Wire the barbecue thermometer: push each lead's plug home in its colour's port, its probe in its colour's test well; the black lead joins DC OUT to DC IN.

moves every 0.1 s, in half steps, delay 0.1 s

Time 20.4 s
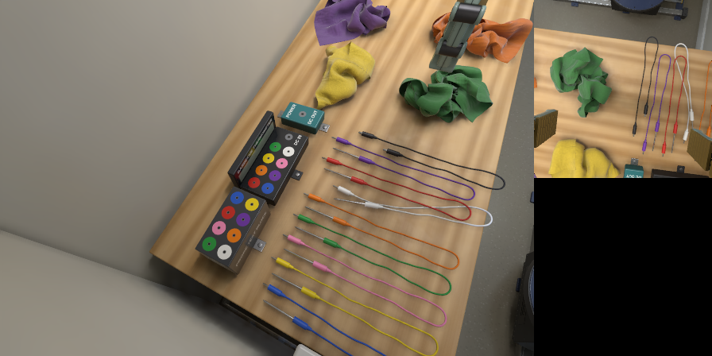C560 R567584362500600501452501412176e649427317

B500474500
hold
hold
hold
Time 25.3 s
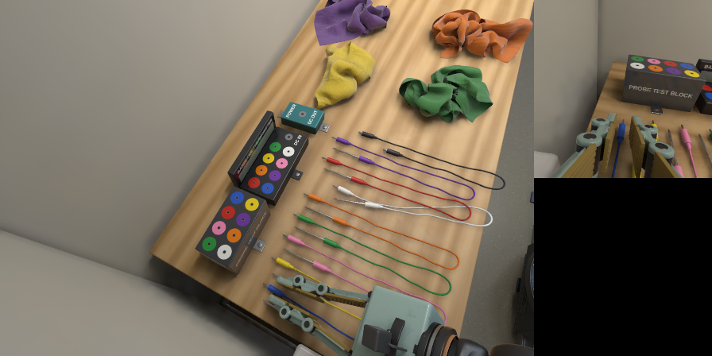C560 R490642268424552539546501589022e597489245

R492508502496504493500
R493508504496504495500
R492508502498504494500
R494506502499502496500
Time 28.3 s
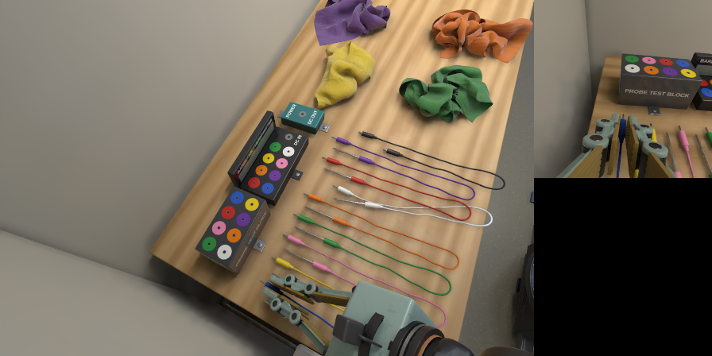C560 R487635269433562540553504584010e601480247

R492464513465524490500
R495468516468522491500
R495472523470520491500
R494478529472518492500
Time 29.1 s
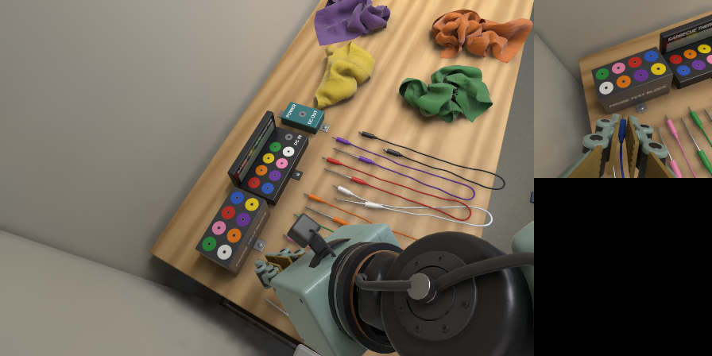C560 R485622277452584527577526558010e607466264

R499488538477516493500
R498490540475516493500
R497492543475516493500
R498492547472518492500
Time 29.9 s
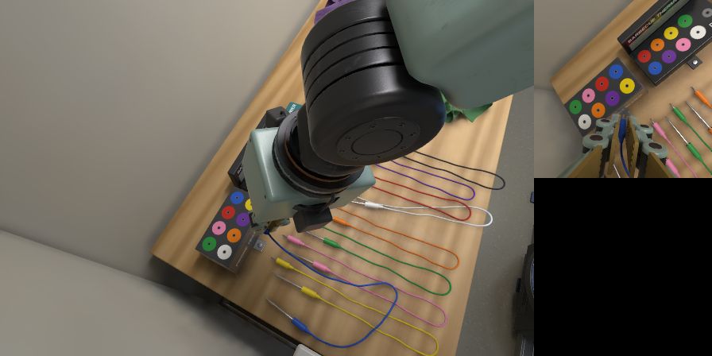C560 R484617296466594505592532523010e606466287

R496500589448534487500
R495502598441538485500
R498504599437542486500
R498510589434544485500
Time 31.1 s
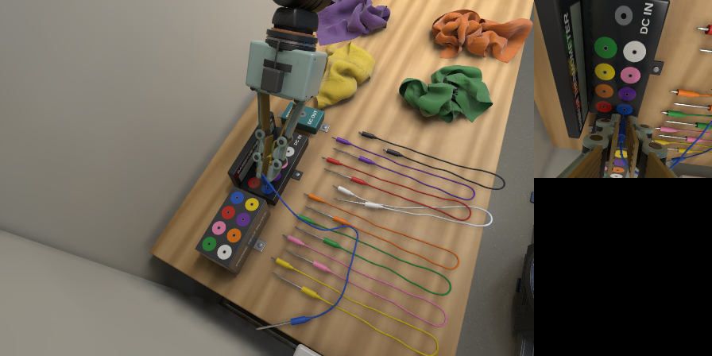C560 R483631329472580447588499453010e600502336

hold
hold
hold
hold
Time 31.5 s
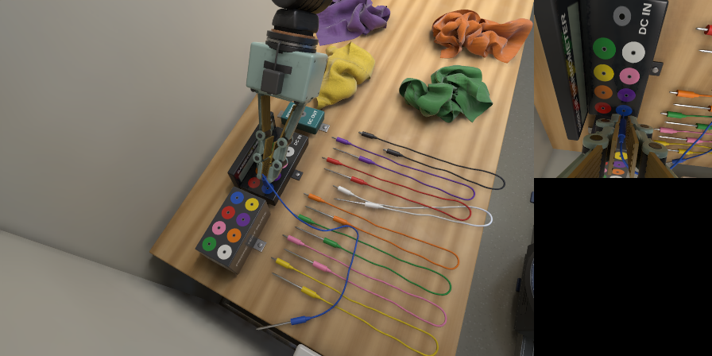C560 R483631329473580447588499453010e600502336

hold
hold
hold
R500504500
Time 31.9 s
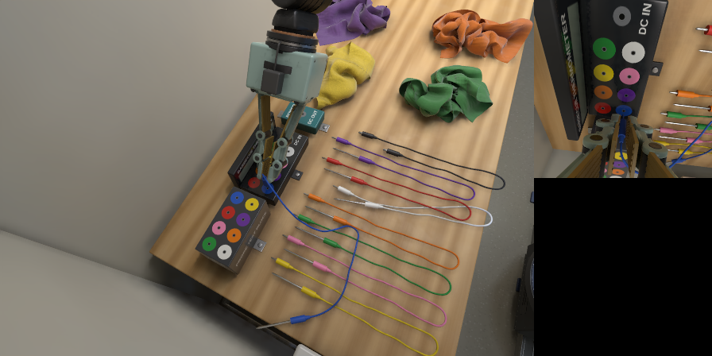C560 R483631329473580447588499453010e600502336

R500508500
R500514500
R500518500
R500516500
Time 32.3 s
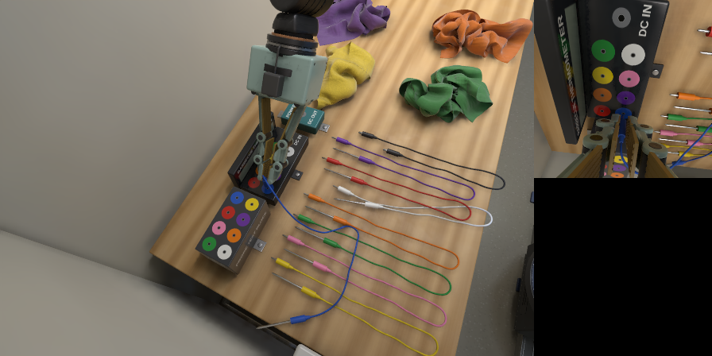C560 R483633329473580447588499453010e599503336

R500510500
hold
R500506500
hold
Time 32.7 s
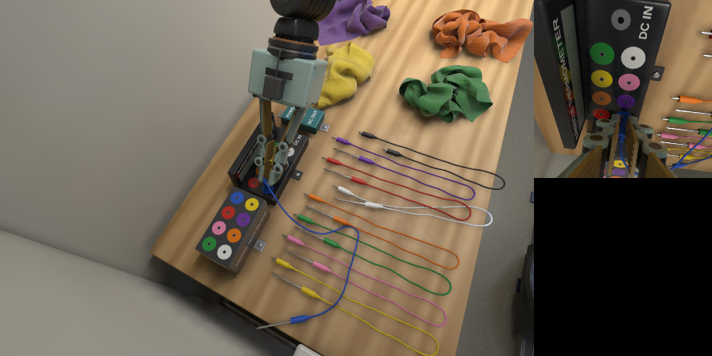C560 R483634329473580447588499453010e599504337

hold
R500510500
R500518500
R500524500
R500528500502500499500
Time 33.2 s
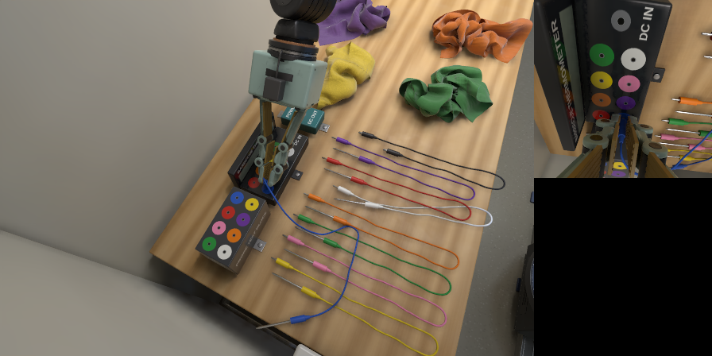C560 R483635329472580446588499453010e599505337

R500528500
R500524500
hold
R499524498
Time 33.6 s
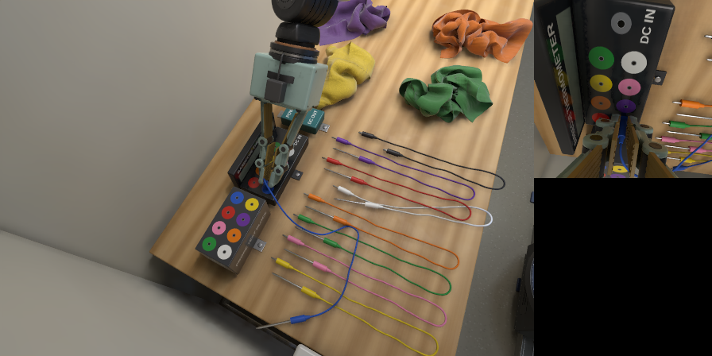C560 R483637329472579446588499453011e599506337

hold
hold
R500510500
R500502500503500497510
R500500500503500497506
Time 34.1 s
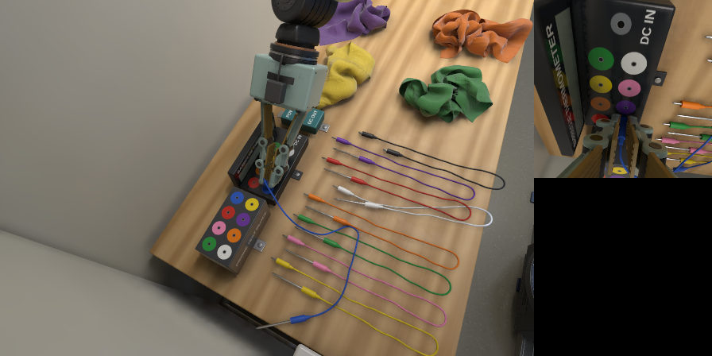C560 R483637329472579446588499453010e599506337

hold
hold
hold
hold
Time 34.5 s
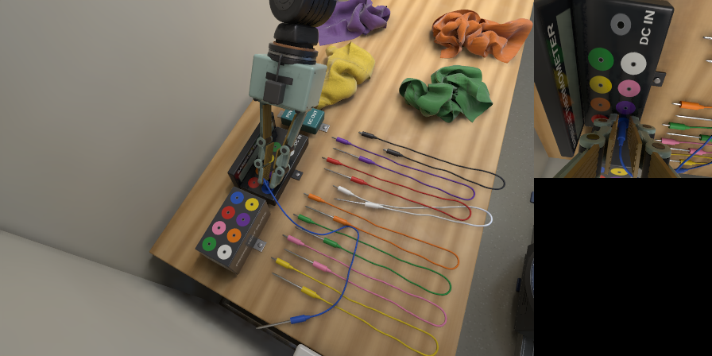C560 R483637329473580447588499453016e598506337

hold
hold
R504488505
R508474512
R515444529498502501500
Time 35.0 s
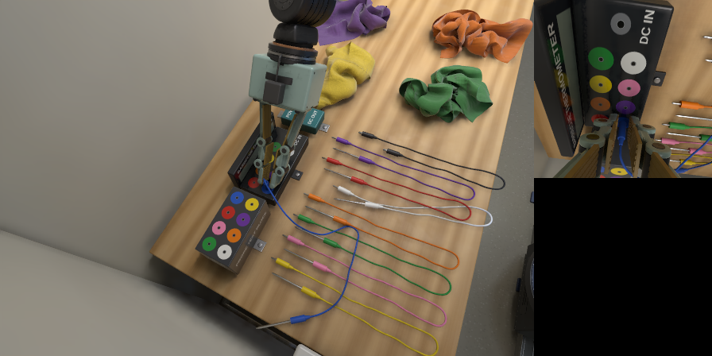C560 R483637330473580447588499453017e599505337

R520426538494506495500
R520432531479520481500
R516456516463534468500
R511484501451544459500
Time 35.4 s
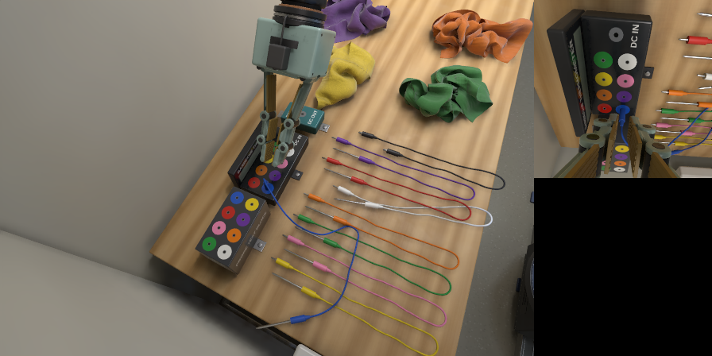C560 R487623336472579445584492447017e603498341

R511488488447546458506
R512494471447548458500
R515500455448548460500
R520500435448548460500
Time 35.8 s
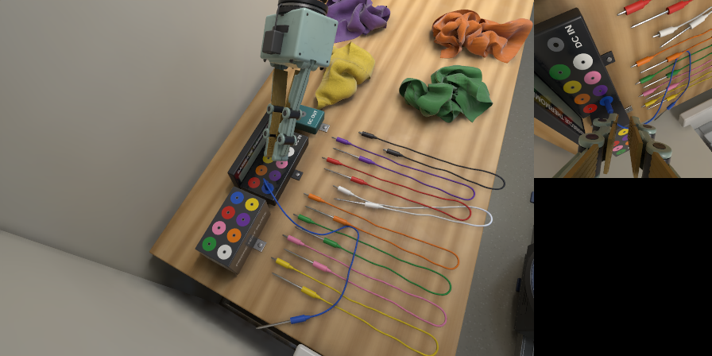C560 R489620334473565429554449433022e604506348

R521498420448546460500
R523498411448546460500
R523498405448546460500
R522496403450546459500
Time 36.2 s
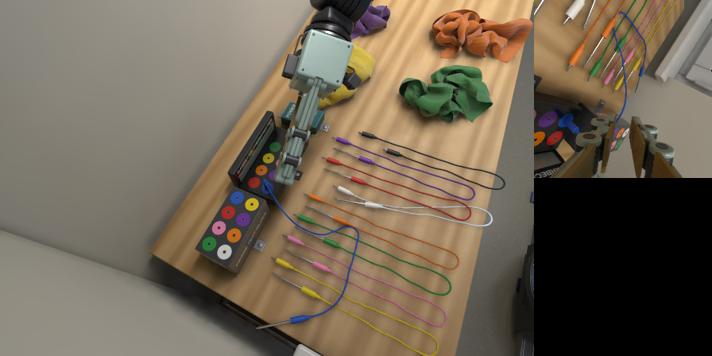C560 R494620318462546420511416446023e605502347

R520494404449546457500
R522494403449546457500
R519496406451544457500
R519494406451544459500
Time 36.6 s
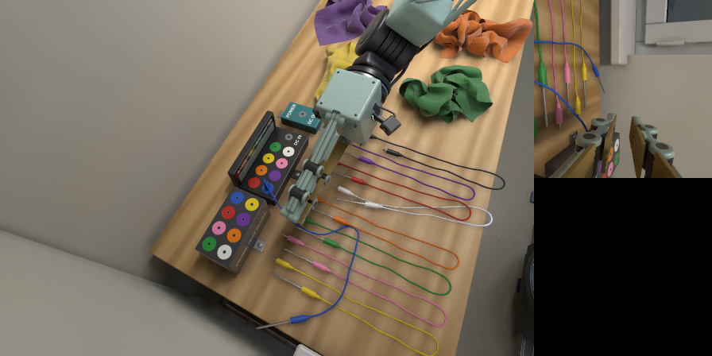C560 R498619298444531423470406484023e604493338

R517494407451544459500
R515494407451544459500
R514496410451544459500
R512504417451544459500
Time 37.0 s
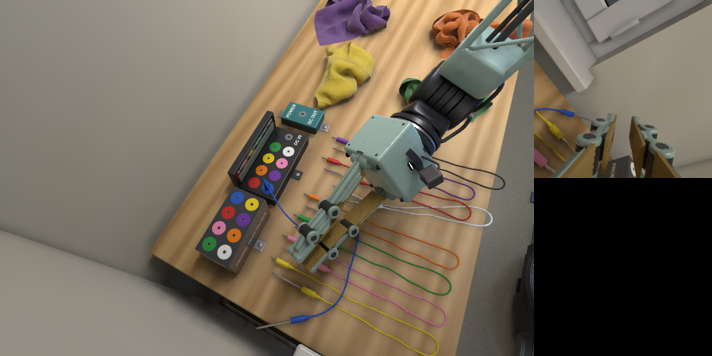C560 R502617279428525435446422531023e601485321

R510512426451546459500
R505522444452548461500
R502526460454548460500
R495536478453546458500
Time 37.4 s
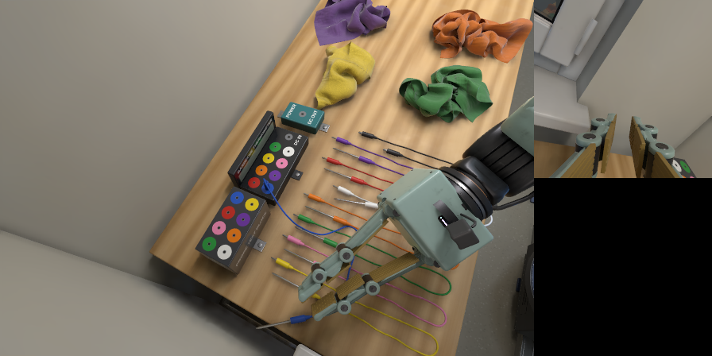C560 R504619263416528453445459573023e599480299

R490546488456544459500
R482568497470532472500
R478584496487518485500
R480572498
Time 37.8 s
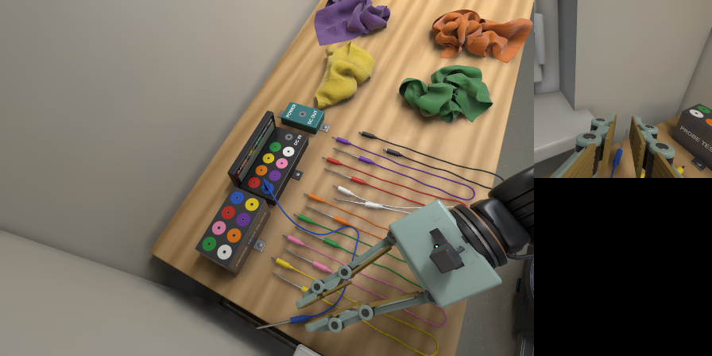C560 R502629260414539468465498593023e598481286

R489542499
R496516501502500499500
hold
hold
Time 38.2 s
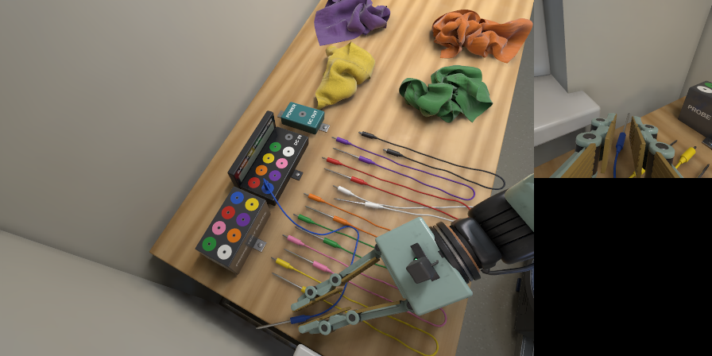C560 R500640260414540470467500594023e593490284

hold
R493506498500504500500
R489514497500508500500
R486522496500508500500
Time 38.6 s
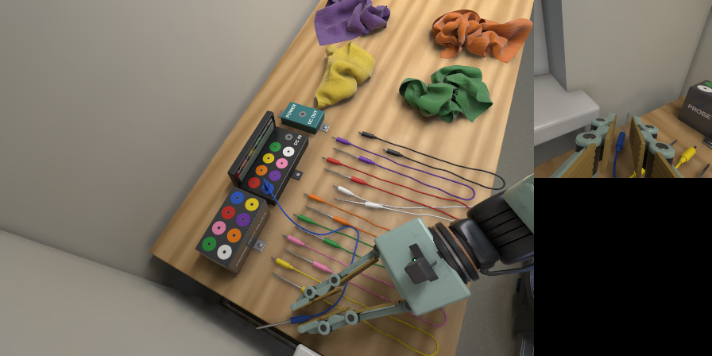C560 R499640259413541471468500595023e593490283

R490522495
R495520497
R498516501502502499500
R500510500
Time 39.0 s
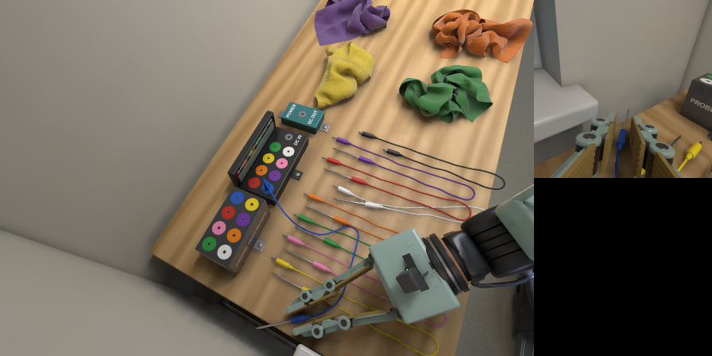C560 R497645259413541474471500596023e591494281

R500504500
hold
R500498500500500500478
hold
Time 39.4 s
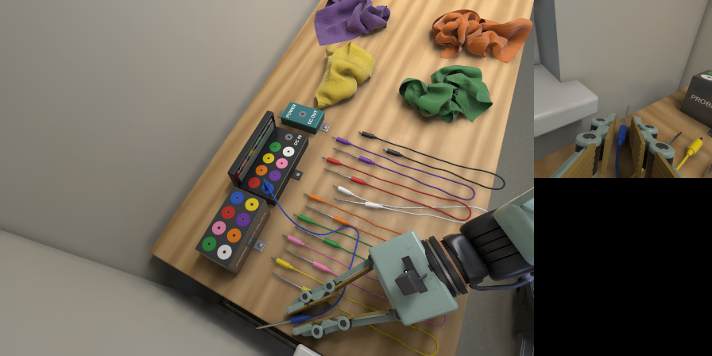C560 R497646259412541474472500596023e591495280

hold
hold
hold
hold
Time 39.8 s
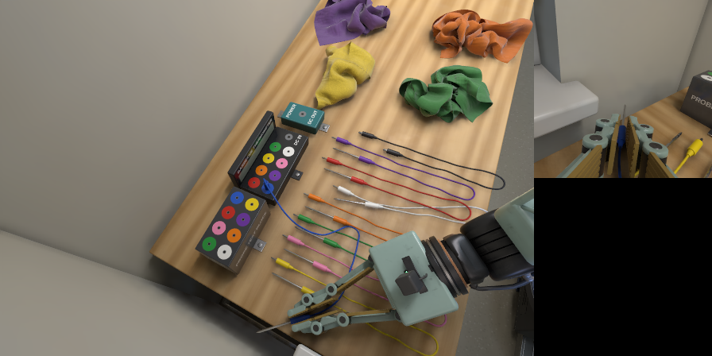C560 R497646259412541474472500596011e591495280

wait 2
R498488501
R500470500
R501436502500498500500
R503410501505494503500
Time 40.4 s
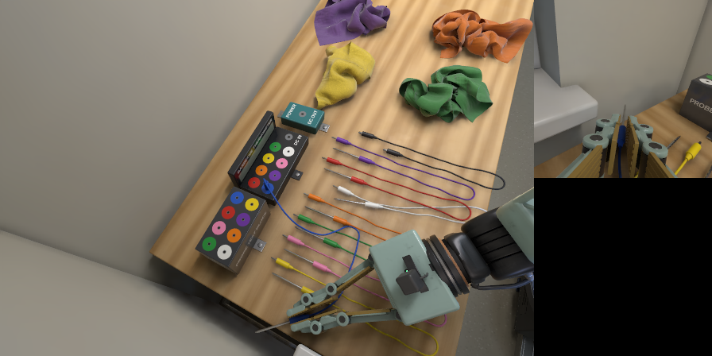C560 R497643259412540474472500596010e592493280

R501408502519478513500
R501422502531462526500
R499440504538450534500
R502450506541444537500
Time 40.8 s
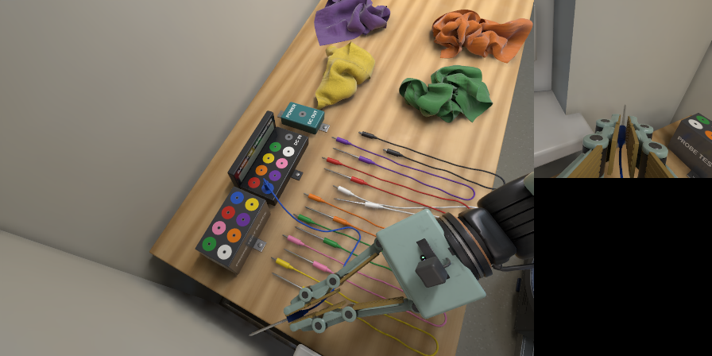C560 R497625259413537468460484590010e598479285

R499460509541442537500
R496464514541442537500
R491468526543442537500
R487472538543442537500
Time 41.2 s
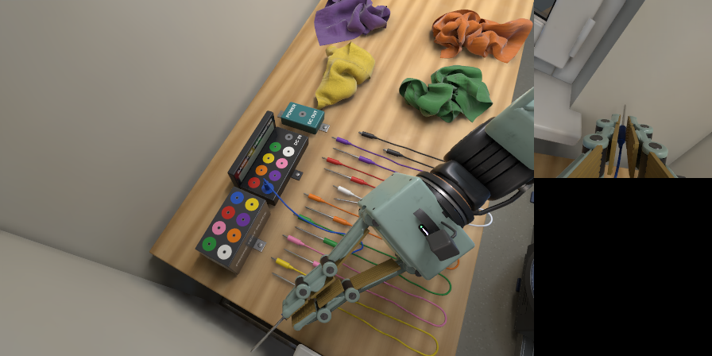C560 R497616261421529446440446559010e600479301

R481478552543444537500
R474484563543446537500
R469486568545446536500
R468490571545448536500
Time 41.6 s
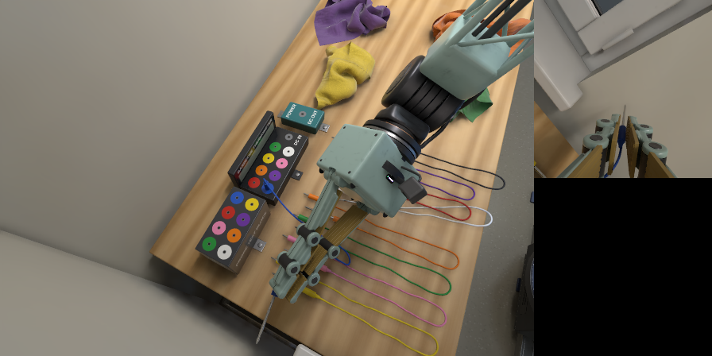C560 R493610270440531426443418512010e601483317

R468494571543450537500
R467496569543452537500
R466500567543452537500
R466498565544452539500
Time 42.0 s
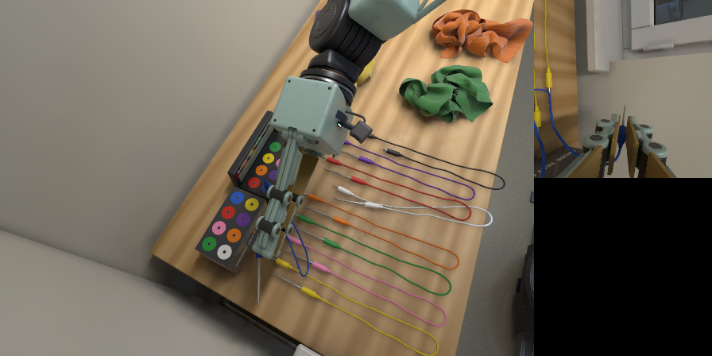C560 R486609285462543418471410466010e600492326

R466498565544452539500
R467496563544452539500
R467496561543450537500
R466498559543450537500
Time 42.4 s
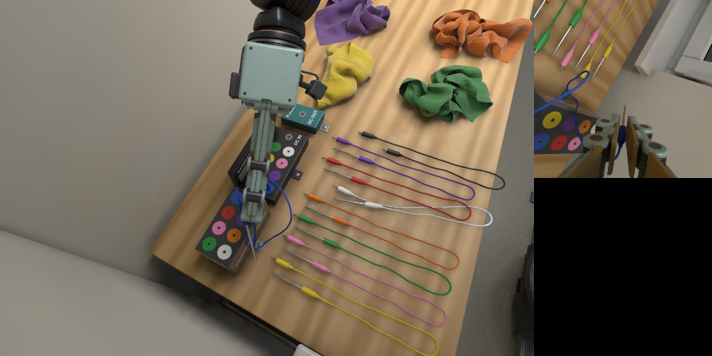C560 R479608300478561424514425436010e597503329

R467498556544450539500
R471496553544450539500
R474496544545450538500
R477498534547450536500
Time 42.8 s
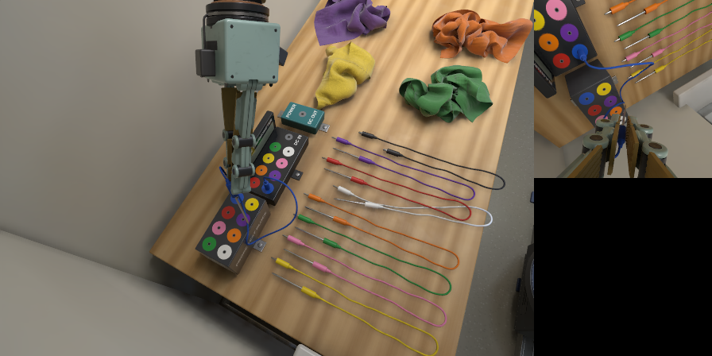C560 R472607313486578439557456431010e593513328

R485498519544452534500
R490498509541458531500
R496500499528472523500
R501500496516488510500
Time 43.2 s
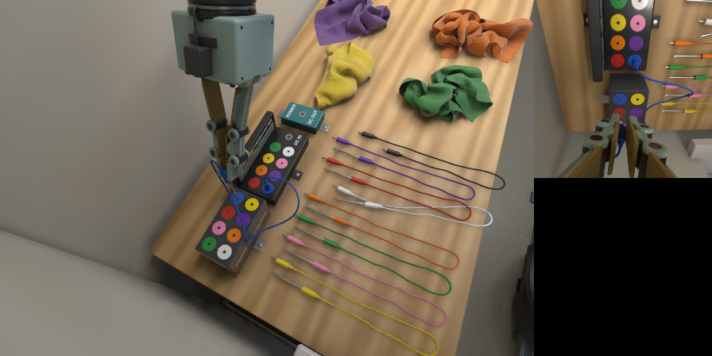C560 R468607319483589458585492449010e594505322

hold
hold
R500500500500500500500
hold
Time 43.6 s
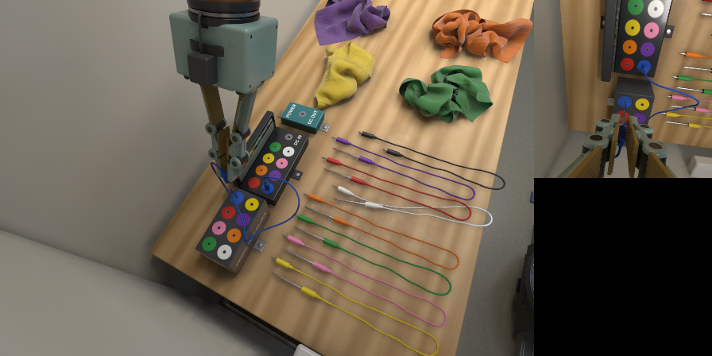C560 R468607318481591464588500453010e595499319

hold
R501504497501500504500
R501508497502500506500
R501510497
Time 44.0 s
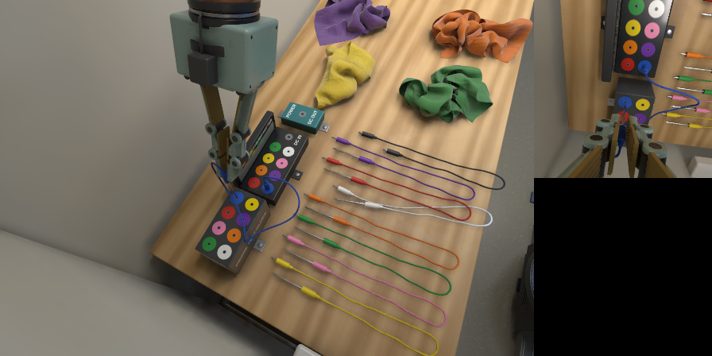C560 R468607318480591464588501453010e595499319

R500512500
R500514500
R500514500
R500500500
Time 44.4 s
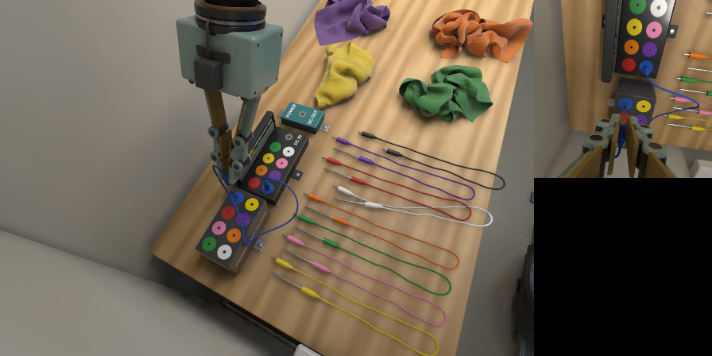C560 R468609318478591464588503453010e595497319

hold
hold
hold
hold
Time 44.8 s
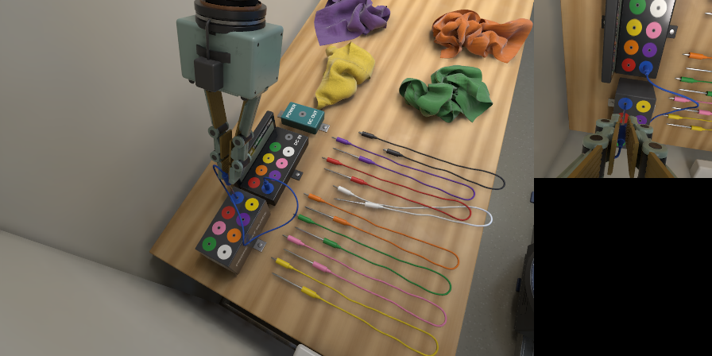C560 R468609318478591465588503453010e596497318

hold
R500498500
R500494500
R500496500504500499500
R500498500507500496500
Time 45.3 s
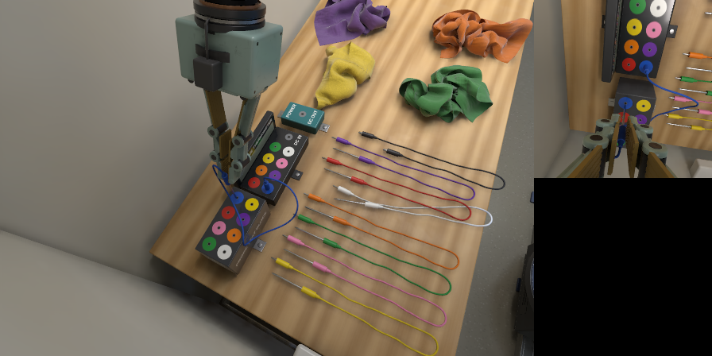C560 R468608318479591465588503453010e596497318

hold
hold
hold
hold
R500502500
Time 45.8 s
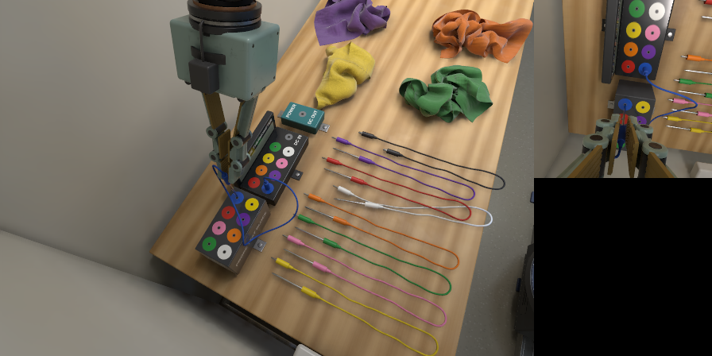C560 R468608318480592467588502453010e595497317

hold
R500504500
R500506500
R500510500
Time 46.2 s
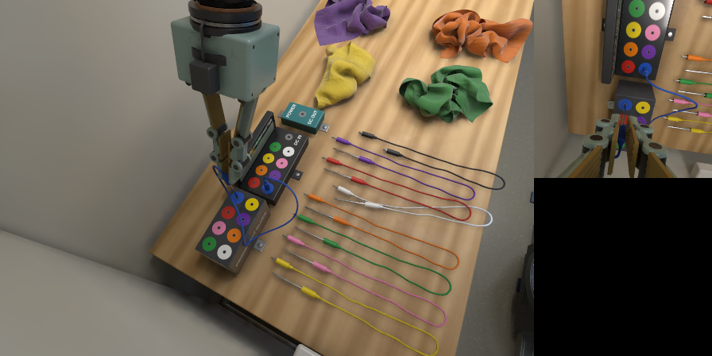C560 R468609318480592467588502453010e595498317

R500512500
hold
hold
hold
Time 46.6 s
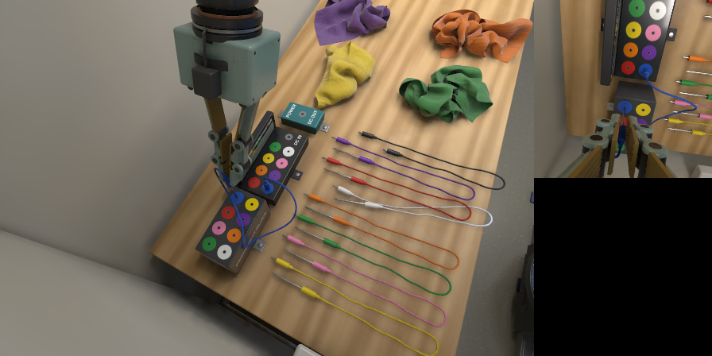C560 R468611318480592467588502453010e595498317

hold
R500516500
R500530500500500500510
R498528501500500500507
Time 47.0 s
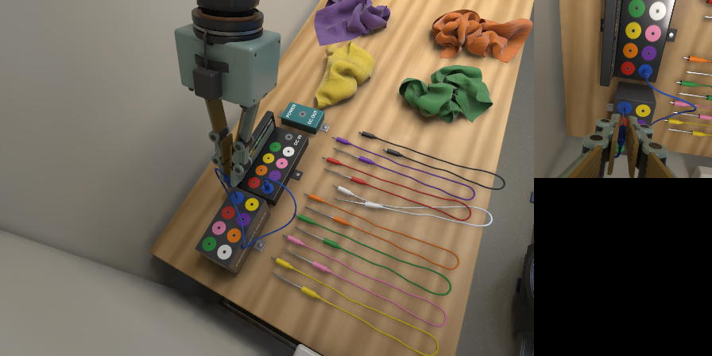C560 R469612318480593468588502453010e594499317

hold
hold
R500496500
R500484500
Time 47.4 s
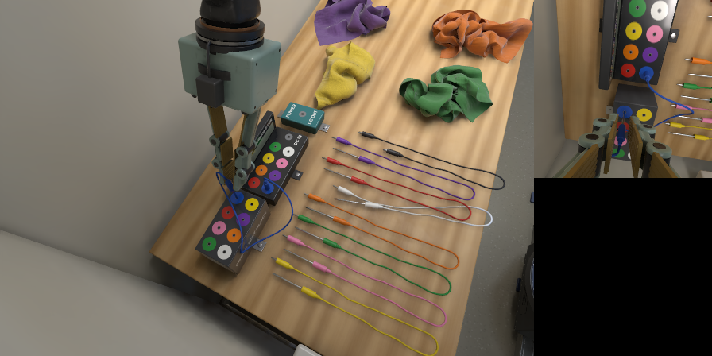C560 R468615318480592467588502453018e594501317

R500468500
R500472500
R500488500
hold
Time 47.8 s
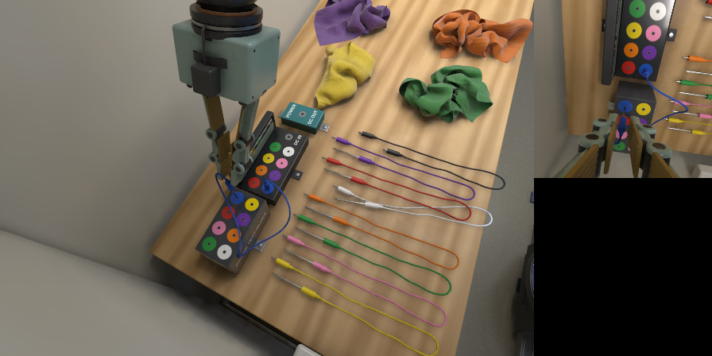C560 R468610318480593468588502453018e595498317

R500500500500500500483
R500500500
hold
hold
hold
